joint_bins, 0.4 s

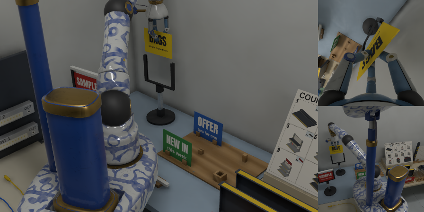R joints -21 46 -36 49 24 90 16, 638 63 373, 0 -1 -100, 94 -35 1, 0, tips 0 -6 146, 5 5 145, -4 5 146. Torso joints 585. Base. Camera -1015 -550 1071, 81 30 -50, 33 -94 -4

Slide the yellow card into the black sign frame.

127 125 128 136 129 122 126 95 128 128 128 128 128 128 128 128 128 128 128 128 128
